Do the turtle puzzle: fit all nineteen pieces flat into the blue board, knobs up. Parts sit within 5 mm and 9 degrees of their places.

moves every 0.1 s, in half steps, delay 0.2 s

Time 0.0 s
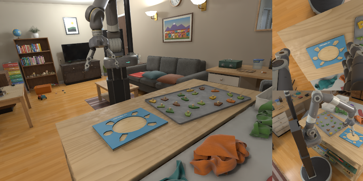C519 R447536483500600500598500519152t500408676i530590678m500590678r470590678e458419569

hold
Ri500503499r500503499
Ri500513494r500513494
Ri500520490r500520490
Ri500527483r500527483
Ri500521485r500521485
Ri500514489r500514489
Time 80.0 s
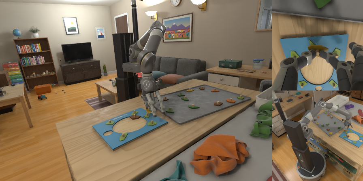C519 R510597460500600501550501413006t500484675i530595676m500514678r470601674e539489547

R479510490
hold
R502500500
hold
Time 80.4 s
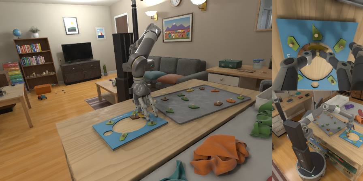C519 R501600455500600501557500418006t500484675i530595676m500514678r470601674e530493541

R500502500
R498512498500504500500
R498522496500506500500
R500524496
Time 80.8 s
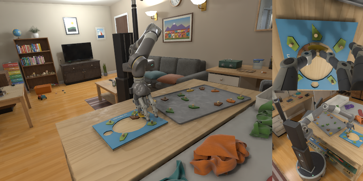C519 R501601455500600500557500418006t500484675i530595676m500514678r470601674e530493541

R500518498498502500500
R500514502
R502512502
R502510500500498500500
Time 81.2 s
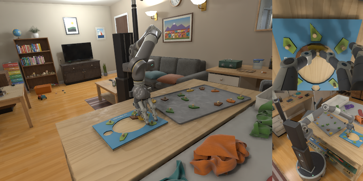C519 R500605454500600500554500416006t500484675i530595676m500514678r470601674e530496540

R500508502
R500506504500498500500
R500504504
hold
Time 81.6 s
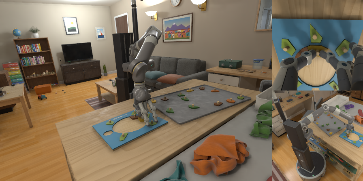C519 R501608455500600500555500417006t500484675i530595676m500514678r470601674e530497539

R500500500
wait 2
Rt500505498m500492497
Rt500501500m500499500
Rt500499500m500501500
Rt500497500m500503500
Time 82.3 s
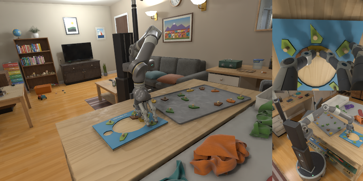C519 R501608455500600500556500417007t500484676i530595676m500514678r470601674e530497540

hold
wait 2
Rt500499500
R500490500t500497500m500503500
R500474500
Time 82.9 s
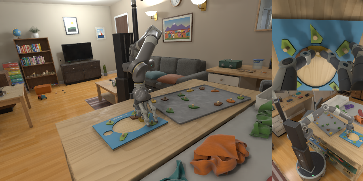C519 R501608455500600500556500417013t500481676i530595676m500517678r470601674e530497540

R507460509500498500500i500513493r500511493
R520454522500496500500i500520489r500517489
R539456541500492500500t500499500i500520488r500517488e535452537
R561464565502488500500i500516489r500511491
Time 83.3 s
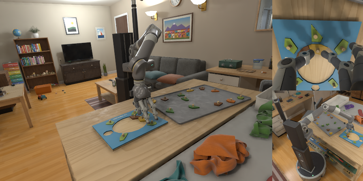C519 R501603456500600500556500417018t500479676i530598675m500520678r470603673e531493541

R577474582502486500500i500511492r500508493
R583482590500484502500i500507494
R586492593502484502500i500503497e554448574
R588498593502484500500i500502498r500502498e548458572
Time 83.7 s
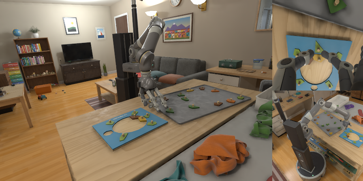C519 R514595469501600499563499422019t500478676i530621660m500520678r470621660e540480553

R586500593502484500500i500503497e540460573
R586500595502484502500
R586500593502484502500i500505496
R586500593502482500500i500503497
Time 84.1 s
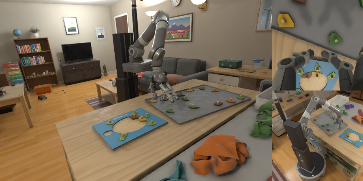C519 R533594489500600499572499431019t500478676i530621660m500520678r470624657e550469570

R586500593502482500500i500504496e524472572
R586500593502484500500i500502498e526478572
R586502591502484500500e520482569
R584504592502484500500
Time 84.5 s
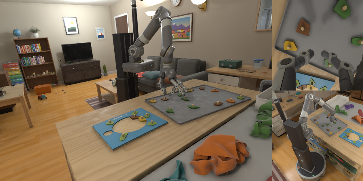C519 R552594510500600499581499441019t500478676i530623658m500520678r470625657e556461586

R581504590502484500500
R579508586500484500500
R566514573500486500500
R544518551502492500500e520508530
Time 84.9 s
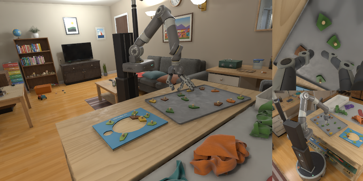C519 R570595531500600500587500451019t500478676i530625656m500520678r470625657e559457601

R526514526502496500500e517510515
R511508509
hold
hold
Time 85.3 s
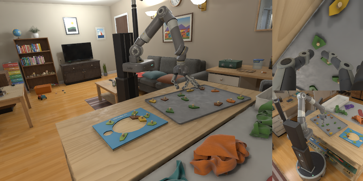C519 R581598543500600500590500457019t500478676i530625656m500520678r470625657e563458609

hold
R502520506
R505542512
R503544510
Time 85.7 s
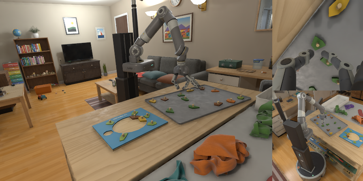C519 R582598543500600500591500458019t500478676i530625656m500520678r470625657e563458609

R500534504t500501500m500499500
R498522502
R500514500t500504500m500495500
R500510500t500505500m500494500
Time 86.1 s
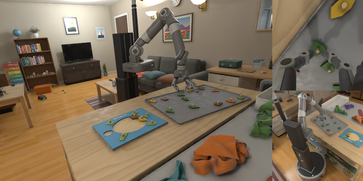C519 R582607545500600500591500458019t500478676i530625656m500520678r470625657e566462606

Rm500494500
Rt500505500m500494500
Rt500501500m500498499
R500502500t500504498i500497503m500493496r500498502
